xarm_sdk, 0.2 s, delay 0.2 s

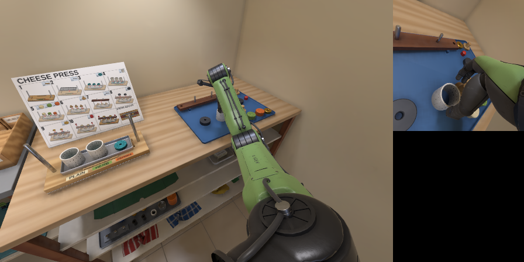R 553 -563 944, -11 -6 -99, 45 -89 0, 66, tips 15 6 124, 24 87 126, 6 88 126, -10 40 66. Base. Head -38 41. Camera 117 -52 1352, 59 -46 -66, -61 -79 0
arm.set_servo_cartesian([553.0, -562.9, 944.3, 179.9, 7.0, 26.7])
arm.set_gripper_position(588)
arm.move_thumb(15.3, 6.1, 124.3)
arm.move_index(23.6, 87.0, 125.7)
arm.move_middle(5.9, 88.0, 125.6)
arm.move_ring(-9.8, 39.9, 65.9)
base.move(0.0, 0.0, 0.0)
head.move(-37.9, 41.3)

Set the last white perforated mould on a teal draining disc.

arm.set_servo_cartesian([552.5, -561.4, 942.9, 180.0, 6.8, 26.5])
arm.set_gripper_position(590)
arm.move_thumb(15.3, 6.4, 124.3)
arm.move_index(23.6, 87.2, 125.7)
arm.move_middle(5.9, 88.1, 125.6)
arm.move_ring(-9.8, 39.9, 66.0)
head.move(-37.7, 41.3)
